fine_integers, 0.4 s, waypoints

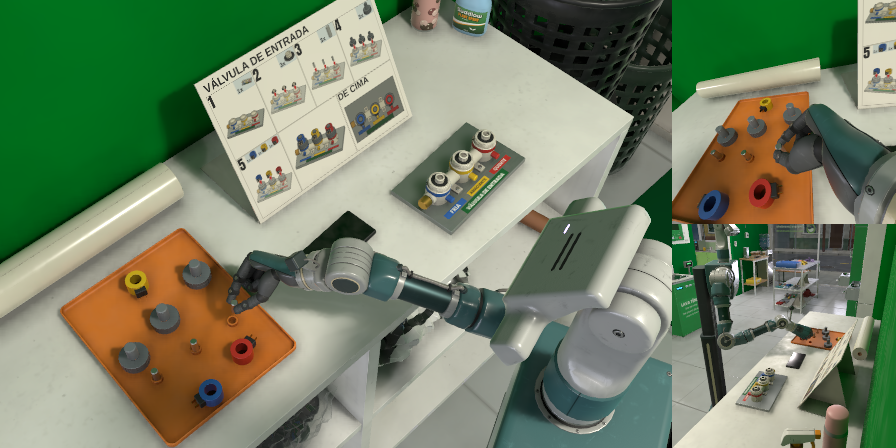R 569 -153 973, 42 64 -64, 84 -55 0, 1, tips 15 34 124, 16 55 126, 6 44 67, -10 40 59, -21 39 54. Base. Camera 147 392 2127, 23 -54 -81, -91 -41 1
56947,-15289,97321,-22221,-11985,-10486,90,1467,3352,12417,1626,5491,12601,625,4394,6704,-951,3987,5906,-2102,3923,5373,0,0,0

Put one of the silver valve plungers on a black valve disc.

52335,-23051,99575,-23272,-10637,-10964,42,1667,4851,11915,1830,3904,11987,626,4396,6307,-1047,4108,5634,-2097,4018,5209,1,6,-2
